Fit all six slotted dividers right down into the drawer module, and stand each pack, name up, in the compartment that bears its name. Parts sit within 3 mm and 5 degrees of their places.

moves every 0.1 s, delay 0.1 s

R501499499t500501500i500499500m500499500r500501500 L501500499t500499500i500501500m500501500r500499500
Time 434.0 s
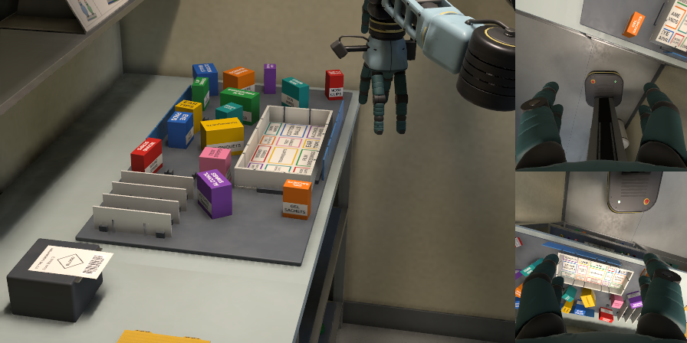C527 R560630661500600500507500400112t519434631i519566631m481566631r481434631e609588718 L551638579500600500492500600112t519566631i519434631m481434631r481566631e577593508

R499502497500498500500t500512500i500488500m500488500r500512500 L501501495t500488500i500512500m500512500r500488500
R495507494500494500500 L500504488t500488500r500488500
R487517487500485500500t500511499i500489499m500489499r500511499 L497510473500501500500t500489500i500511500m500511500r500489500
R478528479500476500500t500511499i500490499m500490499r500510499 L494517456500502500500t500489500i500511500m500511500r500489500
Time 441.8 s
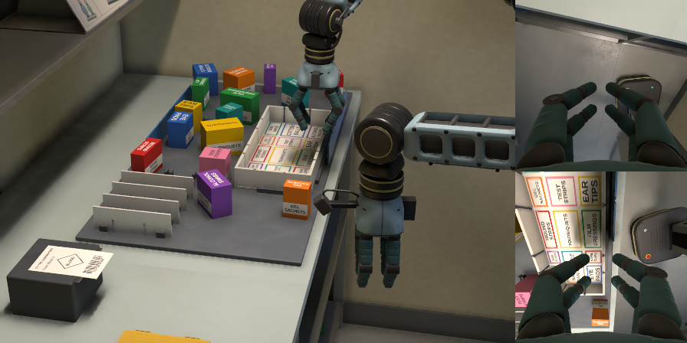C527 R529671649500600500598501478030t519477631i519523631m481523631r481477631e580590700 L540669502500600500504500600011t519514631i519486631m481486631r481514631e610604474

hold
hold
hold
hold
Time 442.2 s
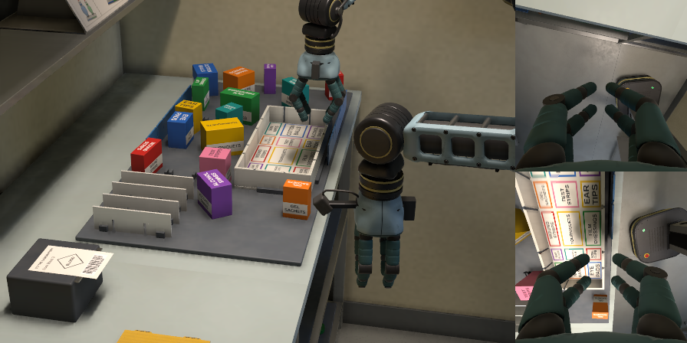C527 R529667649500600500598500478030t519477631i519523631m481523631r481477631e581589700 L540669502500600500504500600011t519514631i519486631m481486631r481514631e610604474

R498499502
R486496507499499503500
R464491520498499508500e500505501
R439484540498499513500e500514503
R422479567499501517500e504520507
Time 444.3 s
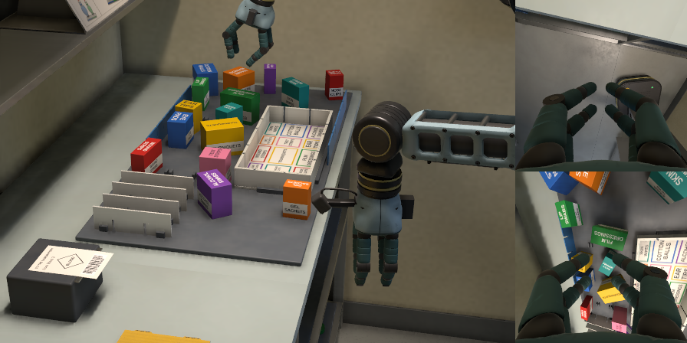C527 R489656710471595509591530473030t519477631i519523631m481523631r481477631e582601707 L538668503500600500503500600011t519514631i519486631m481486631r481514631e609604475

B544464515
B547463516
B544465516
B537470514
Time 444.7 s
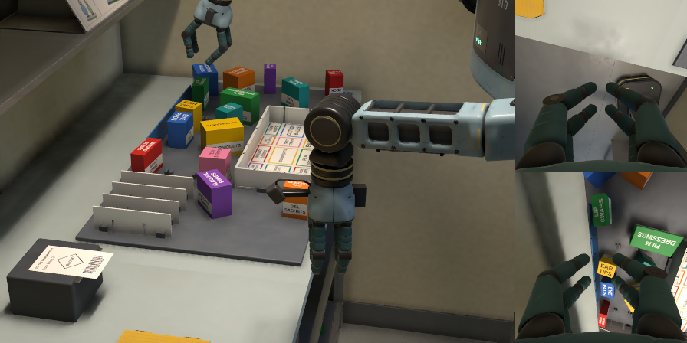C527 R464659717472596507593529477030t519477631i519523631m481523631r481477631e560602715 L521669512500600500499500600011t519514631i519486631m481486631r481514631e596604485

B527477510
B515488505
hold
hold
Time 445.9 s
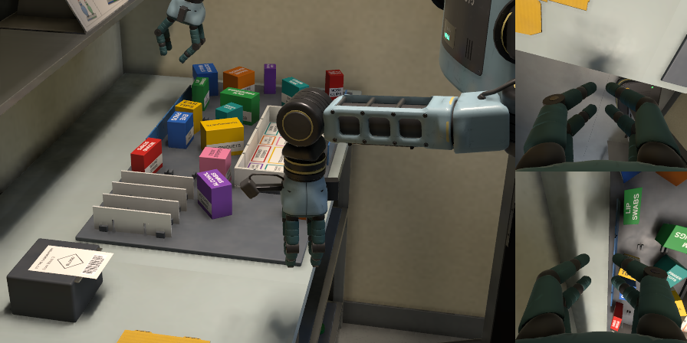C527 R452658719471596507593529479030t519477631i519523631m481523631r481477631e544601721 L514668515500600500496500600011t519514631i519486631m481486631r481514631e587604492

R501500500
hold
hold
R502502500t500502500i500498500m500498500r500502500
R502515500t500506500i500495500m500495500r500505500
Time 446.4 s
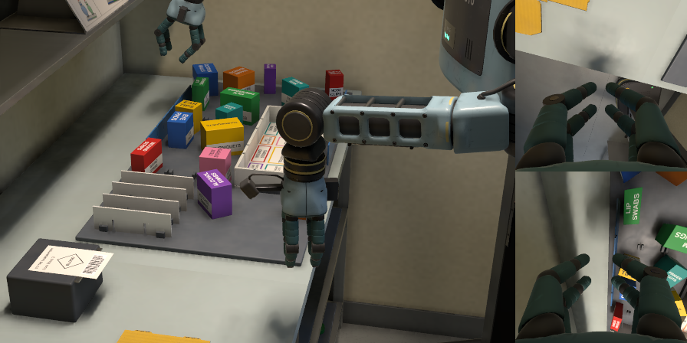C527 R452658719471596507593529479030t519477631i519523631m481523631r481477631e544601721 L514669515500600500496500600011t519514631i519486631m481486631r481514631e587604492

R502532499i500495500m500495500r500505500
R501545499t500506500i500495500m500495500r500505500
R501552499t500505500i500495500m500495500r500505500
R502554500t500501500i500498500m500498500r500502500
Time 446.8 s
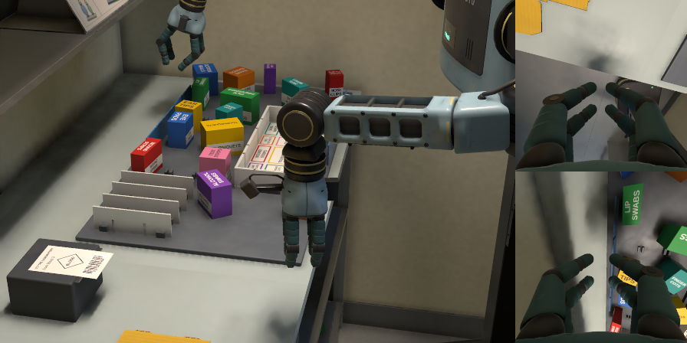C527 R452665719472596507593529479019t519483631i519518631m481518631r481482631e544604721 L514669515500600500496500600011t519514631i519486631m481486631r481514631e587604492

R503553500t500507497i500489496m500489496r500511496
R503543500t500501500i500499500m500499500r500501500
R502531500t500507498i500491497m500491497r500509497
R501521500t500510496i500485493m500485493r500515493
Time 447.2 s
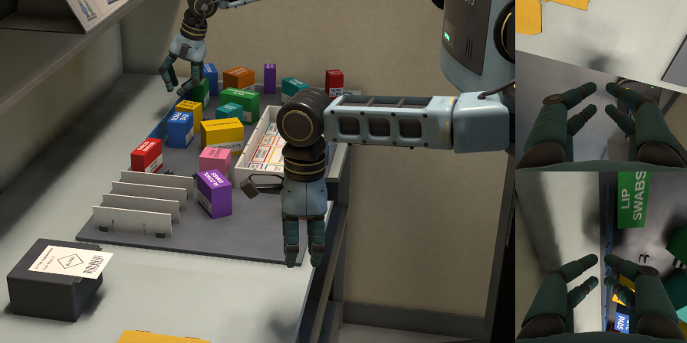C527 R452681719472596507593529479006t519489630i519511630m481511630r481489630e542610719 L514669515500600500496500600011t519514631i519486631m481486631r481514631e587604492

R501515500t500498501i500502501m500502501r500498501
R501511500
R502507500
hold
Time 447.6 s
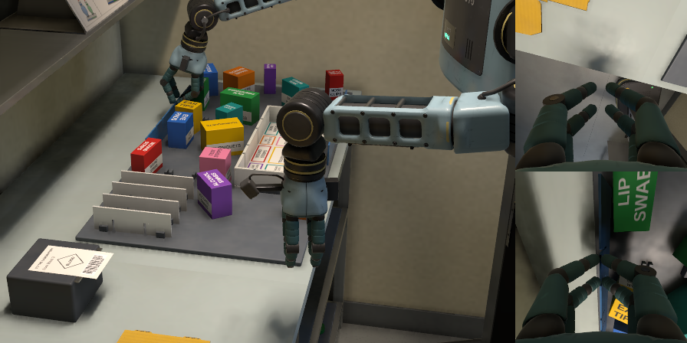C527 R452687719471596507593529479004t519489630i519510629m481510630r481490630e541612717 L514669515500600500496500600011t519514631i519486631m481486631r481514631e587604492

hold
hold
hold
hold
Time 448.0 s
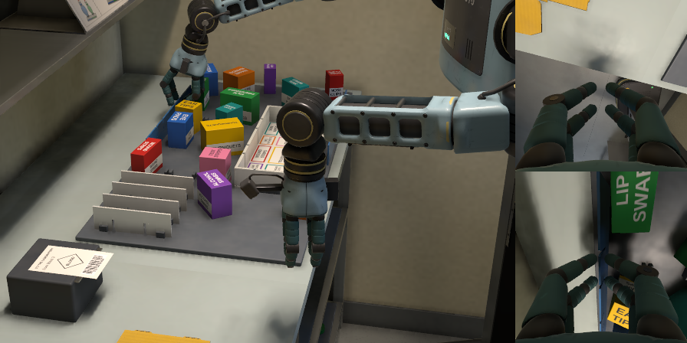C527 R452688719471596507593529479009t519487631i519513631m481513631r481487631e541613717 L514669515500600500496500600011t519514631i519486631m481486631r481514631e587604492

hold
R501499499
hold
hold
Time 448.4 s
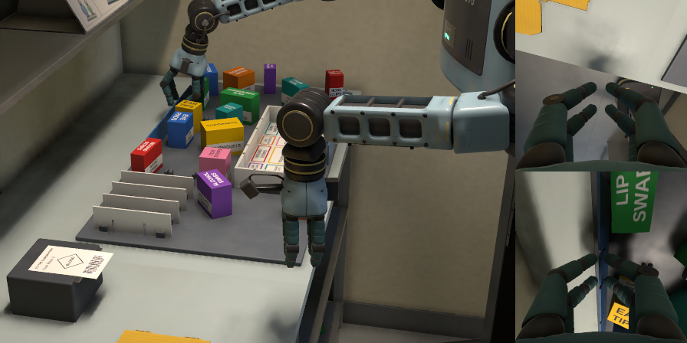C527 R452688719471596507593529479009t519487631i519513631m481513631r481487631e541613717 L514669515500600500496500600011t519514631i519486631m481486631r481514631e587604492

R501499499
hold
hold
Rt500505500i500496500m500496500r500504500
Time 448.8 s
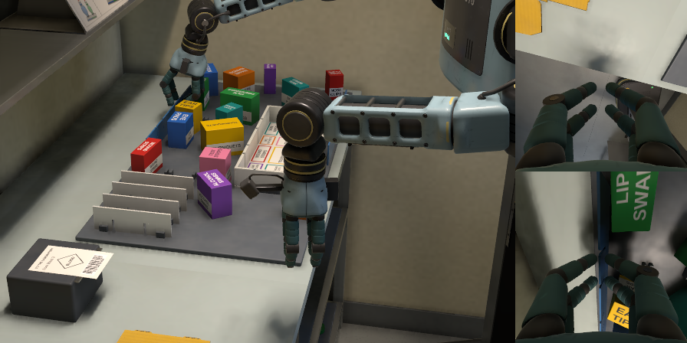C527 R452688719471596507593529479009t519487631i519513631m481513631r481487631e541613717 L514669515500600500496500600011t519514631i519486631m481486631r481514631e587604492

hold
Rt500505500i500496500m500496500r500504500
Rt500505500i500496500m500496500r500504500
R501500500t500500499i500501500m500496500r500504500
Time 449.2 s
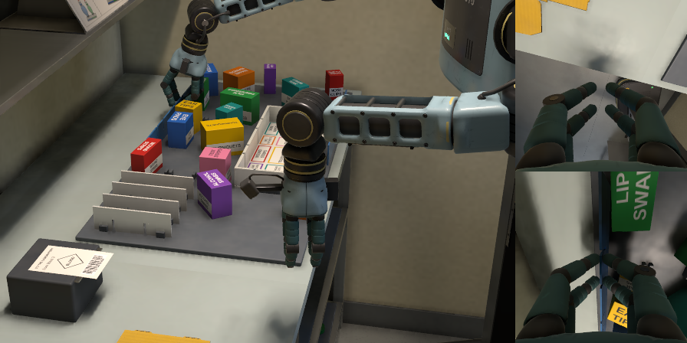C527 R452688719471596507593529479002t519492631i519510631m481510631r481491631e541613717 L514669515500600500496500600011t519514631i519486631m481486631r481514631e587604492

Rt500502499i500499500m500499500r500501500
Rt500507497i500491496m500491496r500508496
Rt500513494i500482491m500483491r500516491
R502495499t500516492i500476487m500477487r500522487
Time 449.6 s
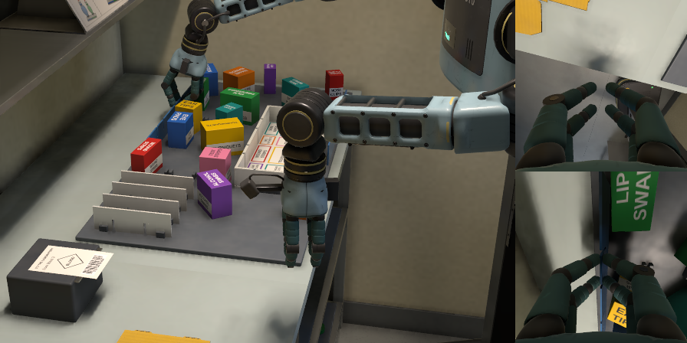C527 R452688719471596507593529479000t519493631i519509631m481508631r481493631e541613717 L514669515500600500496500600011t519514631i519486631m481486631r481514631e587604492

R502487499m500477487
R502472499i500477487
R504454499m500478487
R510442495499500499500
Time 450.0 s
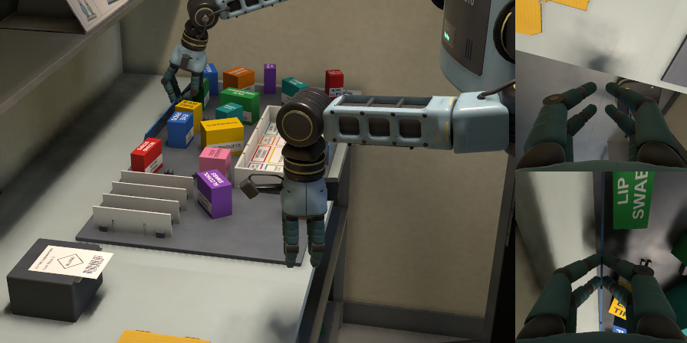C527 R452684718471596507593529479000t519495630i519508631m481507631r481494630e542612718 L514669515500600500496500600011t519514631i519486631m481486631r481514631e587604492

R521438487499500497500
R536447477499500495500
R552463467499501492500
R564479459499501490500
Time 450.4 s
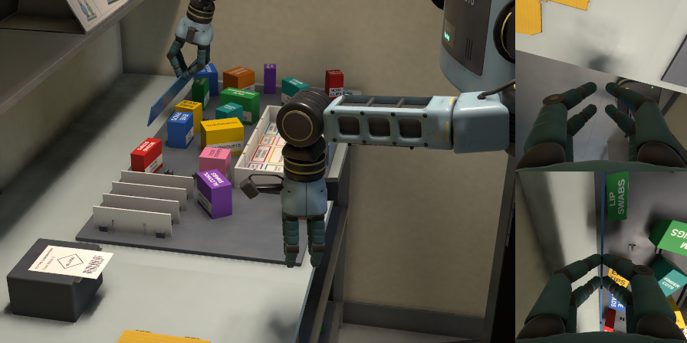C527 R458667714474596506594527479000t519495630i519508631m481507631r481494630e547605724 L514669515500600500496500600011t519514631i519486631m481486631r481514631e587604492

R571490454498501488500
R574496452498500488500
R576499452498500487500
R576500452498501487500
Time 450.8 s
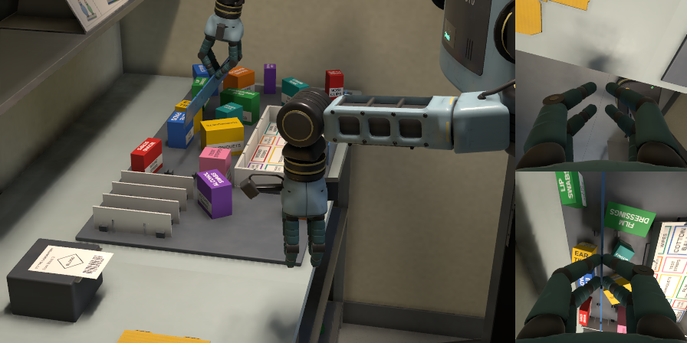C527 R479664701484599506596517478000t519495630i519508631m481507631r481494630e556603731 L514669515500600500496500600011t519514631i519486631m481486631r481514631e587604492

R575501452498501487500
R568506456498501488500e509498506
R557516464498500490500
R542523474
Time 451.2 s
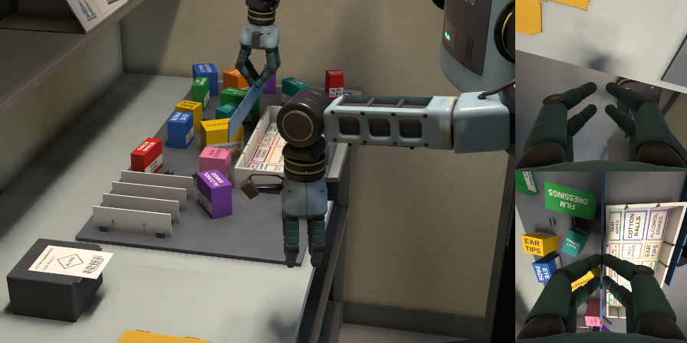C527 R501664688495600505597506476000t519495630i519508631m481507631r481494630e561602734 L514669515500600500496500600011t519514631i519486631m481486631r481514631e587604492

R526525484498500495500
R514521492
hold
R503507499
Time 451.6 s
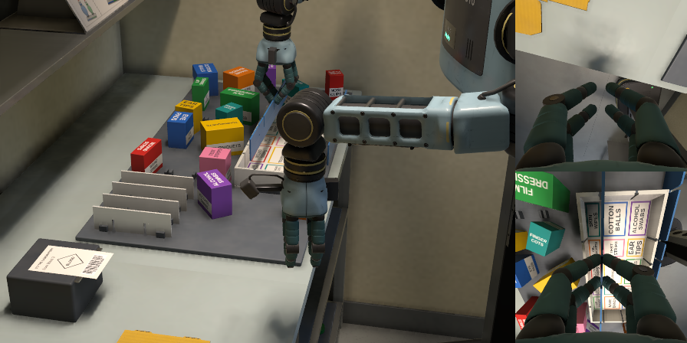C527 R509671683500600503597500476000t519495630i519508631m481507631r481494630e562603734 L514669515500600500496500600011t519514631i519486631m481486631r481514631e587604492

hold
hold
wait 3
R500499499501499501500
R499500499501498502500
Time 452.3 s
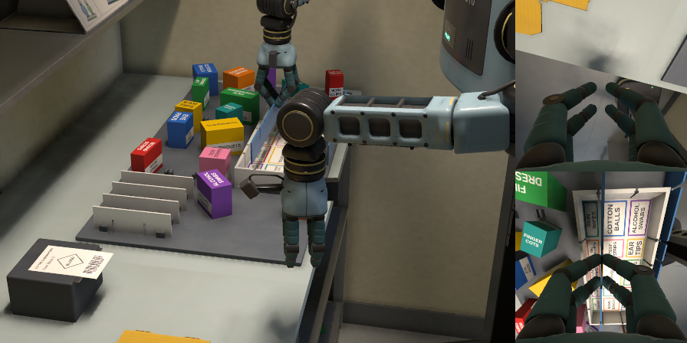C527 R509673682501600503597500476000t519495630i519508631m481507631r481494630e562604734 L514669515500600500496500600011t519514631i519486631m481486631r481514631e587604492

R499501499501496502500
R500502500
R501504500500497501500
R501505500
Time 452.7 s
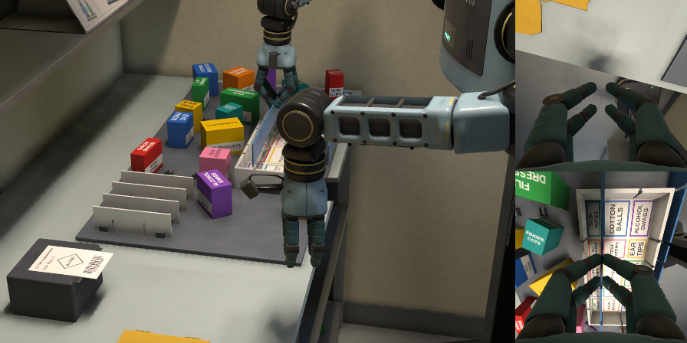C527 R509673682499600504598502479000t519495630i519508631m481507631r481494630e562604734 L514669515500600500496500600011t519514631i519486631m481486631r481514631e587604492

R501506500500499500500
R501507500
R501508500t500513494i500476486m500477486r500520489
R501507500
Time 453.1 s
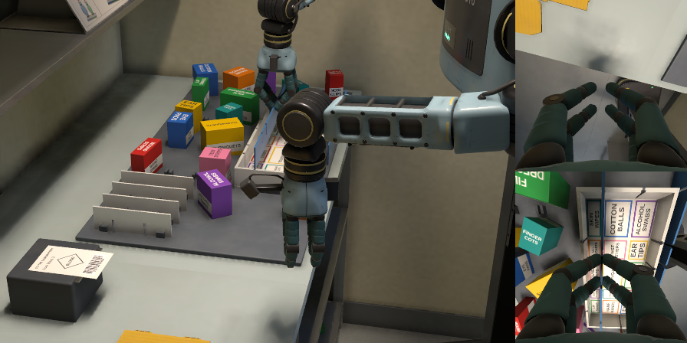C527 R509675682499600504598502481000t519495630i519508631m481507631r481494630e561604734 L514669515500600500496500600011t519514631i519486631m481486631r481514631e587604492

R501505498
R501503498
R501504498499500501500
R501505499498500501500
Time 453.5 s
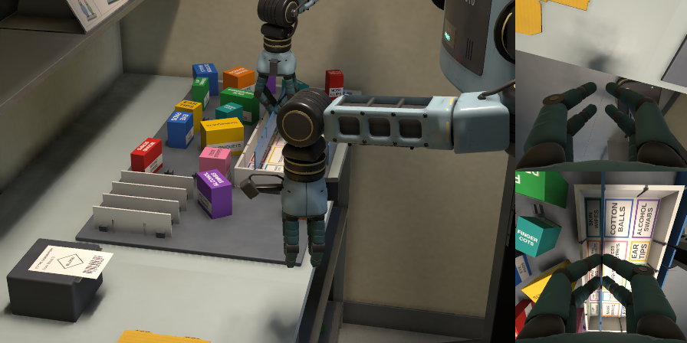C527 R509677682499600504598502481000t519494630i519508630m481507630r481494630e561605734 L514669515500600500496500600011t519514631i519486631m481486631r481514631e587604492

R501507499
R501507500498500500500
R501507501
R501507501498500500500
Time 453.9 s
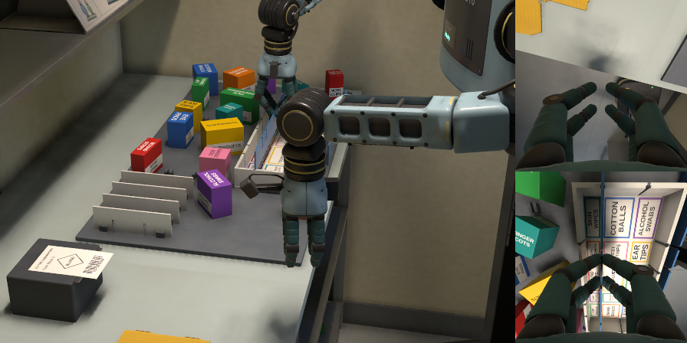C527 R509679682499600503598502481000t519494631i519508630m481507630r481494630e561605734 L514669515500600500496500600011t519514631i519486631m481486631r481514631e587604492

R501508501
R501508501
R501508501
R501508501
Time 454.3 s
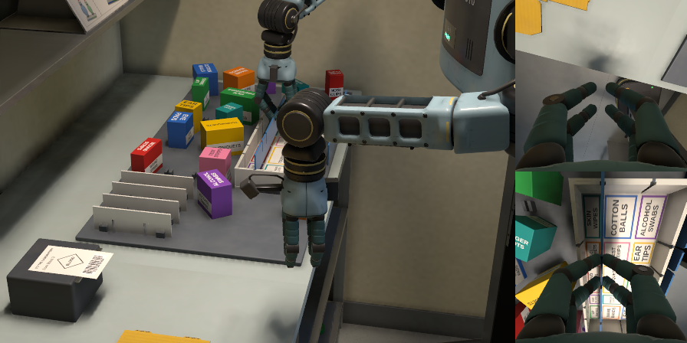C527 R509681682499600501598501481000t519494631i519508630m481507630r481494630e562605734 L514669515500600500496500600011t519514631i519486631m481486631r481514631e587604492

R501507500
R501507500
R501507500
R501508500
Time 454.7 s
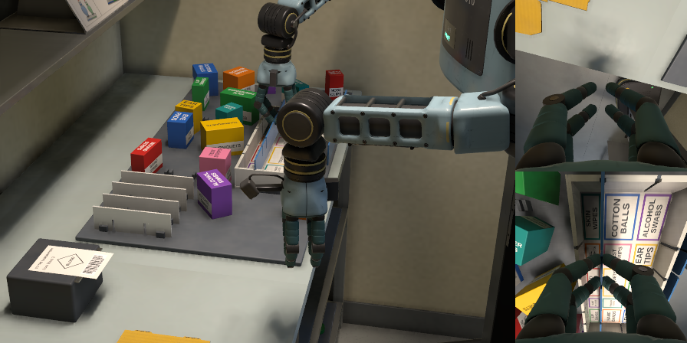C527 R509684682499600501598501481000t519494631i519508630m481507630r481494630e561606734 L514669515500600500496500600011t519514631i519486631m481486631r481514631e587604492

R501507500
R501507500
R501505500
hold
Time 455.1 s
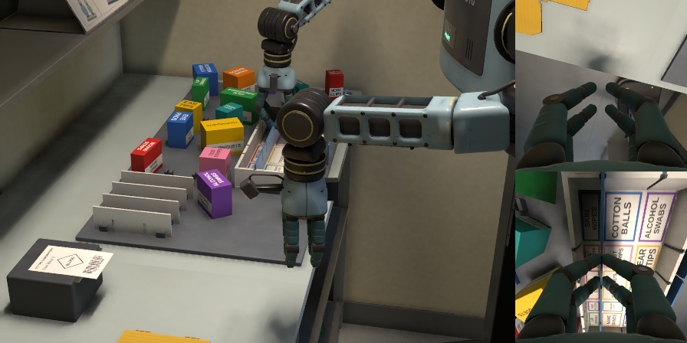C527 R509686682499600501598501481000t519494631i519508630m481507630r481494630e561607733 L514669515500600500496500600011t519514631i519486631m481486631r481514631e587604492

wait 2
Rt500507496i500486493m500487493r500511494
Rt500501500i500499500m500499500r500501500
R501499501t500498500i500502500m500502500r500498500
R501498501t500496500i500504500m500504500r500496500
R501491500t500494500i500505500m500505500r500494500
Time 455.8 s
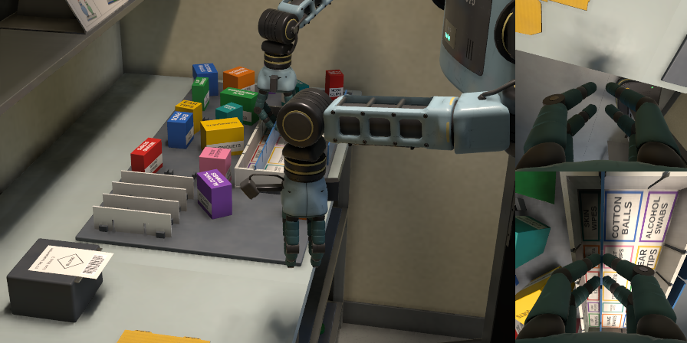C527 R509687682499600501598501481000t519493631i519509631m481509631r481492630e561607733 L514669515500600500496500600011t519514631i519486631m481486631r481514631e587604492

R500482498500499501500t500494500i500505500m500505500r500494500
R498469491500495501500i500502500m500503500r500497500
R496461481500489500500r500499501
R492464466500481499500e476494487
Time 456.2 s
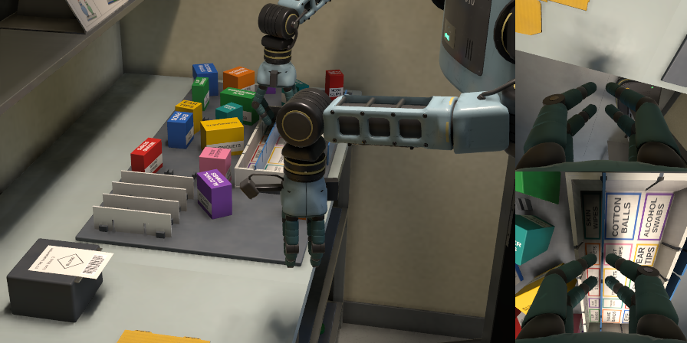C527 R509683682498600501598502482011t519486631i519514631m481514631r481486630e561606734 L514669515500600500496500600011t519514631i519486631m481486631r481514631e587604492

R488472452500473499500e463495478
R485483441500467499500
R484489436500463499500
R484492436500463499500
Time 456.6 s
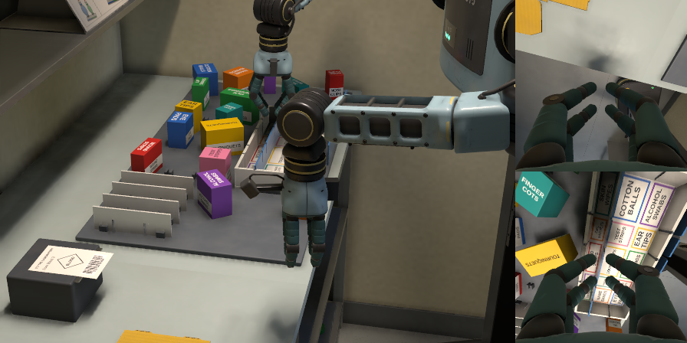C527 R505673670499600500600501505012t519486631i519514631m481514631r481486631e553604729 L514669515500600500496500600011t519514631i519486631m481486631r481514631e587604492

R486493440499466499500
R489495452499473500500
R492497465499480500500
R496498480
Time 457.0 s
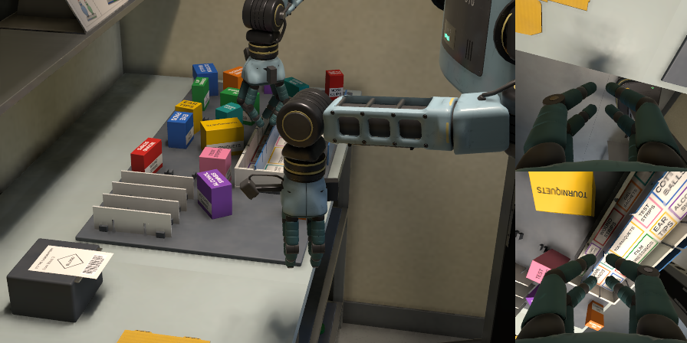C527 R501671651500600500592499540012t519486631i519514631m481514631r481486631e540605716 L514669515500600500496500600011t519514631i519486631m481486631r481514631e587604492

hold
hold
R501499499500499501500
hold
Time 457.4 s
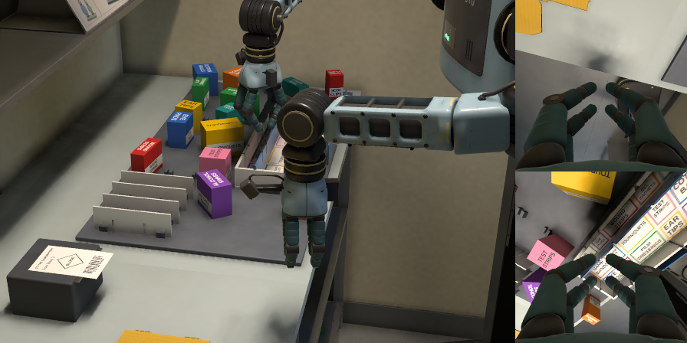C527 R500671646500600500587500549012t519486631i519514631m481514631r481486631e537605712 L514669515500600500496500600011t519514631i519486631m481486631r481514631e587604492

hold
R501500501500500500500
B500501494
B500502483
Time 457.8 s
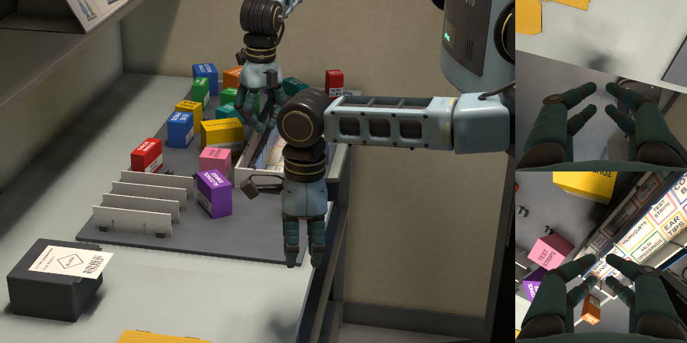C527 R500671646500600500587500550012t519486631i519514631m481514631r481486631e537605712 L514669515500600500496500600011t519514631i519486631m481486631r481514631e587604492

B500503469
B500503458
B500504447
B501506437
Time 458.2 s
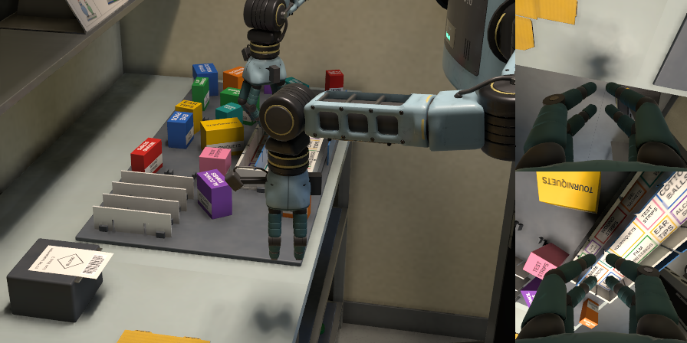C527 R502671654500600500590500543012t519486631i519514631m481514631r481486631e544605717 L507669522500600500504500600011t519514631i519486631m481486631r481514631e578604494

B501507429
B501507423
B500507420
B500507418
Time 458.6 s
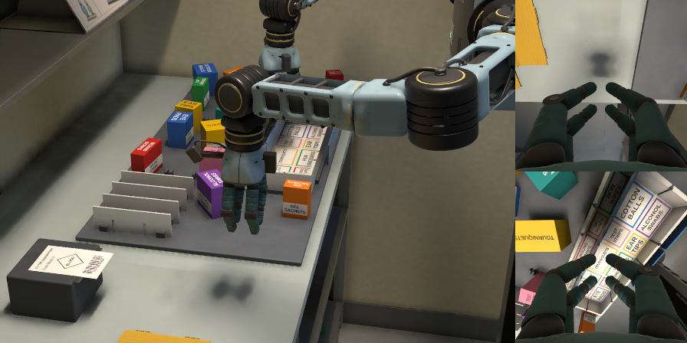C527 R512671673500600500597500525012t519486631i519514631m481514631r481486631e565605727 L491669543500600500523500597011t519514631i519486631m481486631r481514631e555604502

B500507418
R501499500 B501507420
B501507425
B501507431
